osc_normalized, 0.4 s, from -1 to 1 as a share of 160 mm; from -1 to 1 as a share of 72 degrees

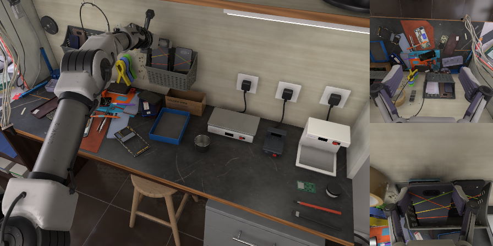R 903 -86 1064, 85 -2 -53, 0 -100 3, 74. L 564 249 1267, 0 0 -100, 0 100 0, 96. Camera 8 -573 1598, 66 29 -70, 38 -93 -2

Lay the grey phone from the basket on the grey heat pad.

[-0.060, 0.005, 0.240, -0.014, -0.022, 0.005, -0.25, 0.000, 0.000, 0.000, 0.000, 0.000, 0.000, -1.00]
